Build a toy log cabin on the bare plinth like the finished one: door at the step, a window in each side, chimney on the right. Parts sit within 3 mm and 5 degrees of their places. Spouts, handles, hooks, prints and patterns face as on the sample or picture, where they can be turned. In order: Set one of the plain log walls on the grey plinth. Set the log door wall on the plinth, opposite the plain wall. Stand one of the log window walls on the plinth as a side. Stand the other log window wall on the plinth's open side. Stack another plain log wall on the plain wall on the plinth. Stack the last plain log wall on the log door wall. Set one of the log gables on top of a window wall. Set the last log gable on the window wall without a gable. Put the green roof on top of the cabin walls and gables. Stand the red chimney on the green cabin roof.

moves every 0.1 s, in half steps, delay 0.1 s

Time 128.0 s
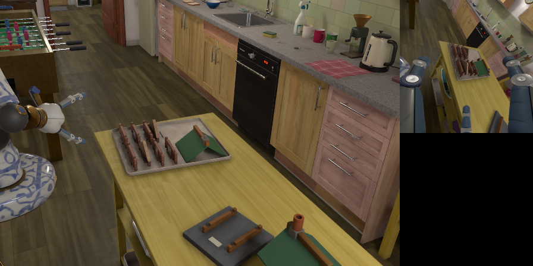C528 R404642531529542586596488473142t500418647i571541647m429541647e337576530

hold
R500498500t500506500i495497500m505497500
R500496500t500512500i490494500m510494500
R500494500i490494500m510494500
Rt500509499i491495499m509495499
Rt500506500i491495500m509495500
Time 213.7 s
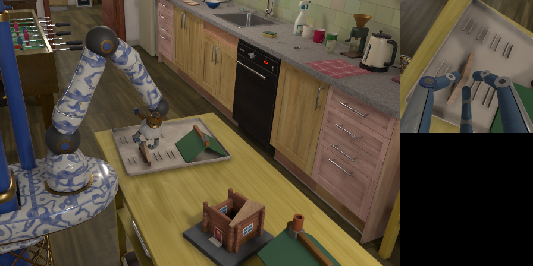C528 R452705606474584547592508538028t500478646i519511646m481511646e430585549

R497516503
hold
hold
Rt500502500i498499500m501499500
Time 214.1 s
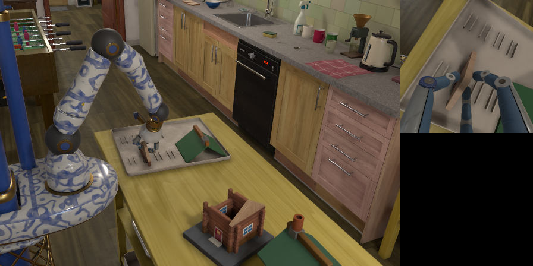C528 R452708606474584547592507538028t500478646i519511646m481511646e433587550

Rt500504500i496498500m504498500
Rt500504500
Rt500504500i496498500m504498500
Rt500502499i498499499m502499499
Rt500503498i495497497m504497497
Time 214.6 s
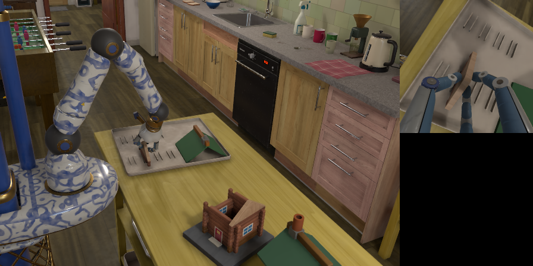C528 R452708606474584547592507538021t500482646i516509647m484510646e432587550

R500498498
R503482497500502500500t500505498i496497498m504497498
R507464489500504500500
R522458466500510498500
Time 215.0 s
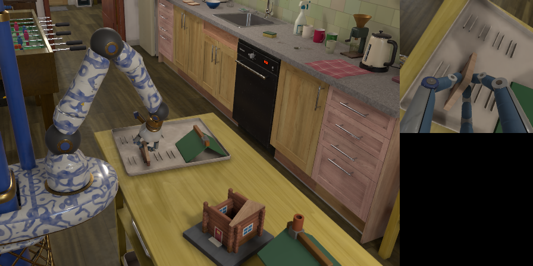C528 R452707606474584547592507538016t500482646i513508645m487508644e431586549

R540462439500520500500t500504499
R553466422500526500500
R556468416500528500500
R554470418500526502500
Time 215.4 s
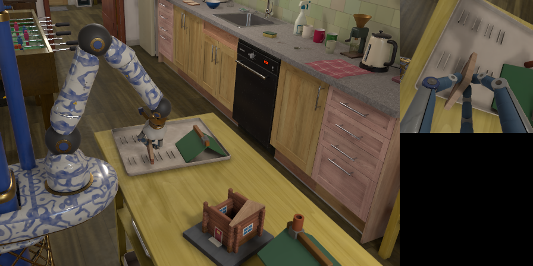C528 R460698594481584550597507525015t500483646i512508645m488508645e424582543

R556470418498526502500
R556472416498528500500
R556472416500528500500
R556474418500528500500
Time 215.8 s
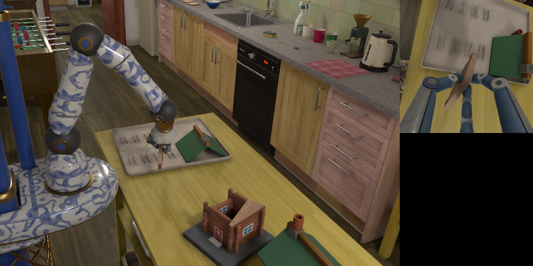C528 R473692576492585553600507504015t500483646i512508645m488508645e421580537

R556474418498528500500
R556474418498526500500
R556474416500526500500
R556474416500528500500
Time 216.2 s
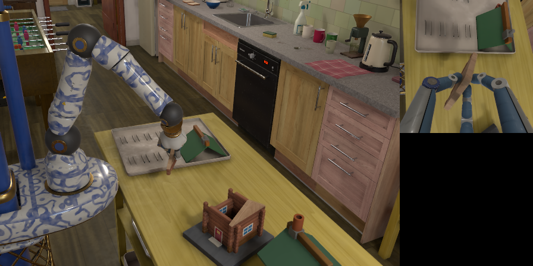C528 R485686557503585553598507483015t500483646i512508645m488508645e421580533

R556474418500528500500
R556476418500528500500
R558478417498528500500
R558478417498528498500
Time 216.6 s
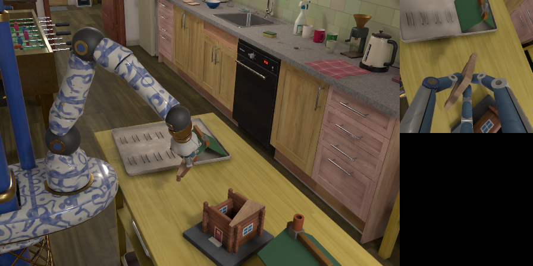C528 R498680539514584552593508463015t500483646i512508645m488508645e425582529

R556478416500528498500
R556482416500530500500
R556484416500530500500
R556490418498528498500
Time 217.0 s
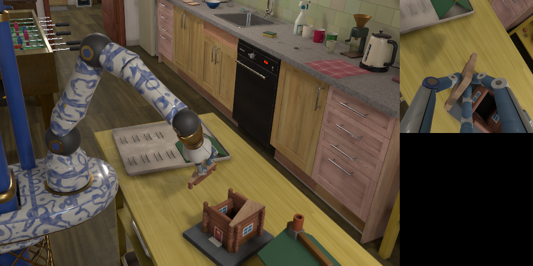C528 R511676520524585548583508444015t500483646i512508645m488508645e432585525

R555498422498526498500
R540512441500520500500
R524522465500514500500
R512516484
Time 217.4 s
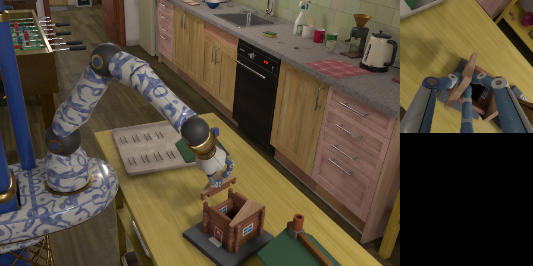C528 R522676503532585542571508430015t500483646i512508645m488508645e440590520

R503506497498502498500
hold
hold
R498510500500498498500
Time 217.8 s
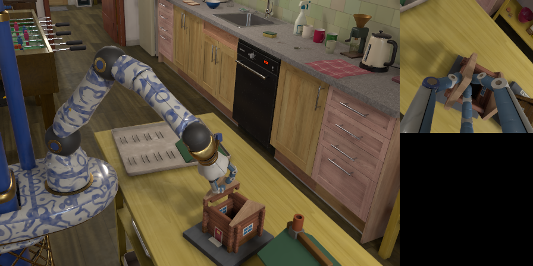C528 R524678501534585541569507428015t500483646i512508645m488508645e441591519

R498522498503496497500
R498522498503496497500
R500520500
R500516502
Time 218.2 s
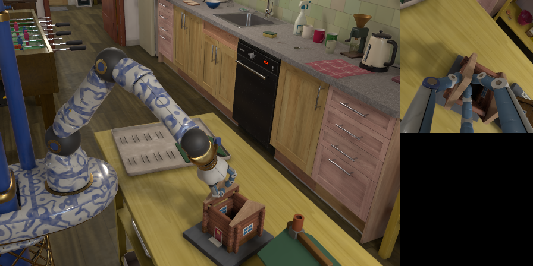C528 R524681501535583543570507429015t500483646i512508645m488508645e442592518

R500514500
R500510500
hold
hold
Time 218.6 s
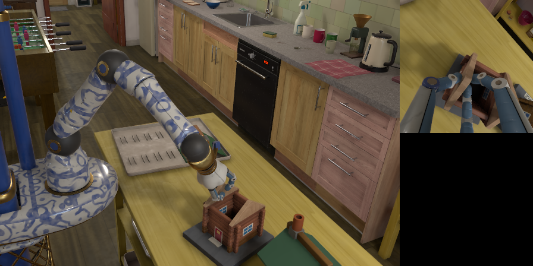C528 R524685501535583543571506429015t500483646i512508645m488508645e443593517

hold
Rt500502499i499499500m501499500
Rt500499500i499500500m501500500
Ri501500500m499500500
Rt500498500i502501500m498501500
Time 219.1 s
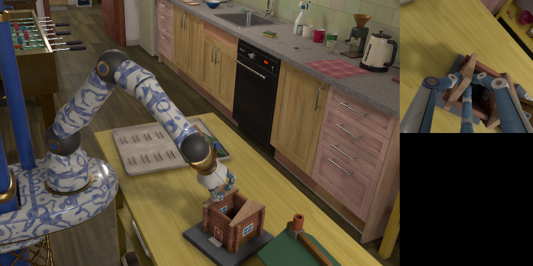C528 R524685501535583543570506429016t500482646i512509645m488509645e443593517

Rt500498500i503501500m497501500
hold
Rt500498500i503501500m497501500
Ri503501501m497501501
R500488500i504501501m496501501
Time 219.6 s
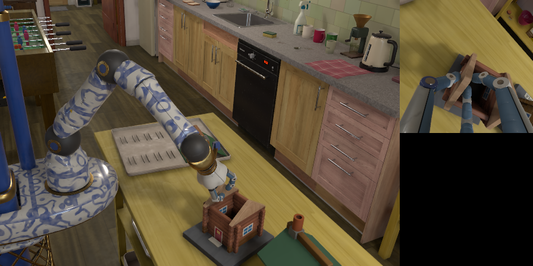C528 R524685501535583543570506429022t500479647i515510645m485510645e443593517

R500468500
R498448510498500502500
R495434530496500501500m498500501
R493444560491500502500i501500501m499500501
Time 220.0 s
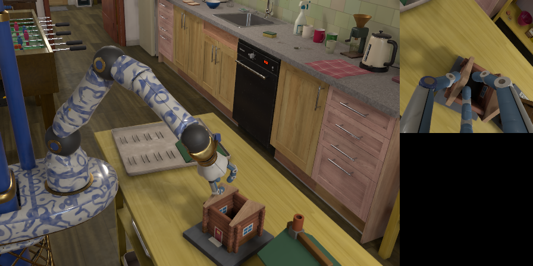C528 R523676503535584542570506429027t500478647i518511646m482511646e441591519

R489470586485500505500
R485492601483500504500t500498500i502501500m499501500
R486502606483500504500
R487508604483500504500i501501500
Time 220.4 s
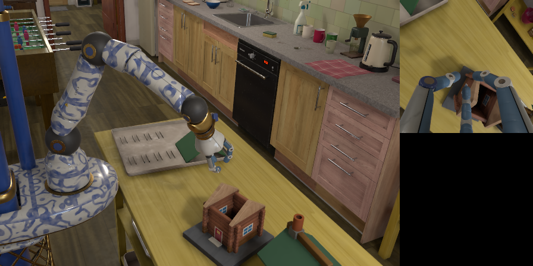C528 R521671522533589532570500429029t500478647i519511647m481511647e431584529

R487510604483500504500
R485512603482500506500
R485516603482500506500
R487518604485500505500
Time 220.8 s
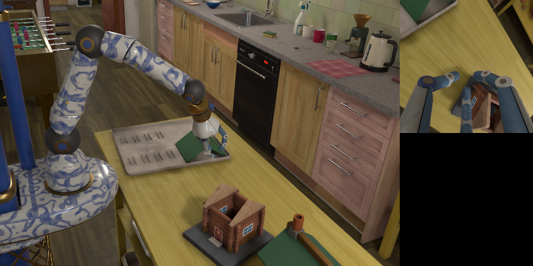C528 R518674545530594519570492429031t500477647i520512647m480512646e425582537

R487518604485500505500
R487518602482500506500e506510557
R487520602482500506500e510516564
R487520604485500505500
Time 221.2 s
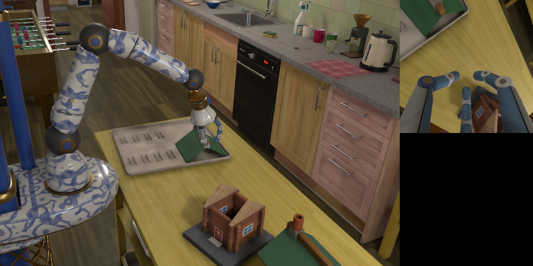C528 R515678567526596507571486431031t500477647i520512647m480512646e425583548

R487520602485500505500
R487520602483500504500
R487522604482500506500
R487522604484500507500
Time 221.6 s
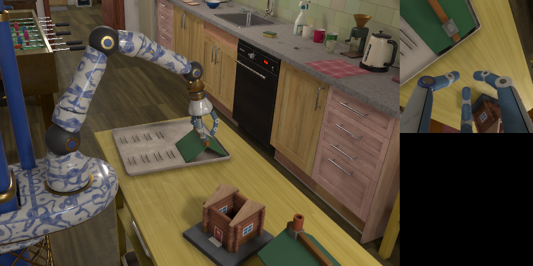C528 R512682590522597494572480433031t500477647i520512647m480512646e428589562

R489522602485500505500
R488522600485500505500
R488524598485500505500
R490526582488500506500
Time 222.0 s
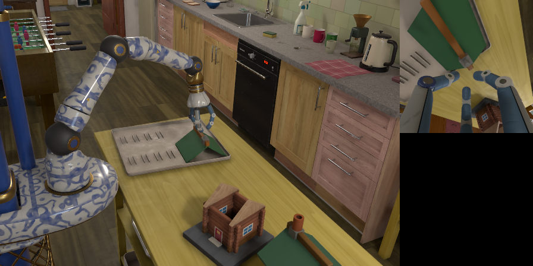C528 R509687612518597482572475436031t500477647i520512647m480512646e432600579

R493526558493500505500
R496518534496500501500
R499508514
hold
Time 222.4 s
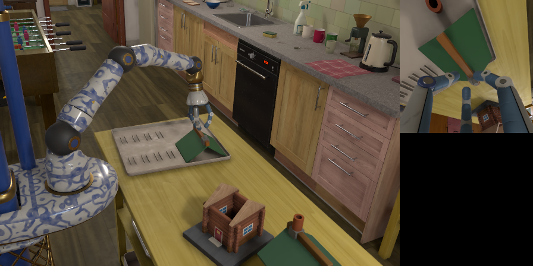C528 R507692623515596476573472437031t500476647i520512647m480512646e435612589

hold
hold
hold
R501514496500498500500
R501528496
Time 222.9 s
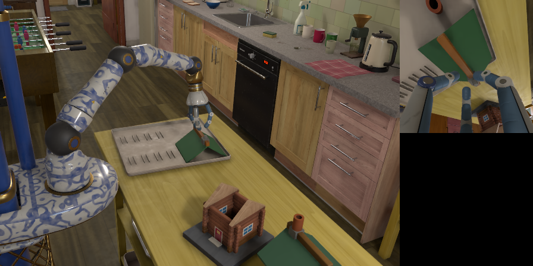C528 R507692623516596476573472437031t500476647i520512647m480512646e435612589

R501532496500498500500
R501532496
R501530496
R500526498
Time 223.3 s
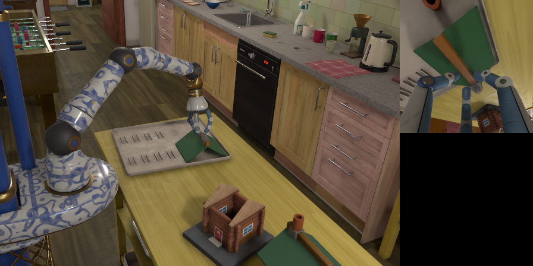C528 R508699622516596476574472438031t500476647i520512647m480512646e436613590

R500514500
hold
hold
Rt500503500i498498500m502499500
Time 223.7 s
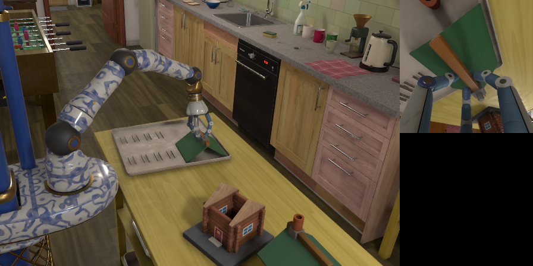C528 R508702622516596476574472438031t500477646i520512647m480512646e436614590

Rt500505500i496497500m504498500
Ri496497500
Rt500505500i495497500m504497500
Rt500501499i497498498m502499499
Rt500504498i493496496m505497497
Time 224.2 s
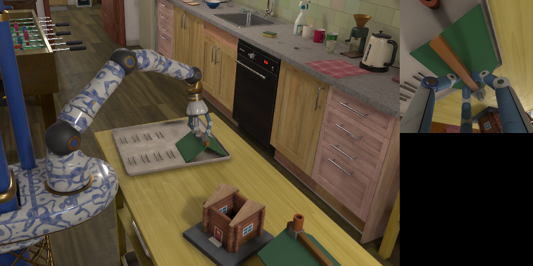C528 R508702622516596476574472438023t500481647i518510647m484510647e436614590

R500498498t500505497i491495495m506496496
R501480494t500506498i491495496m507496497
R504458484500498500500
R508448455500496500500i491495496m505500499
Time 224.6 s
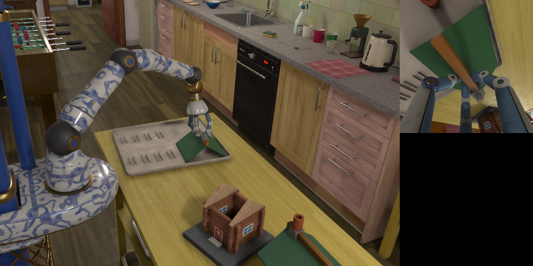C528 R508701622516596476574472438018t500484645i517510646m486506644e436614590

R513448423500494500500i490495496
R517448407500492500500
R518448404500492500500
R518452404500492502500m505502498
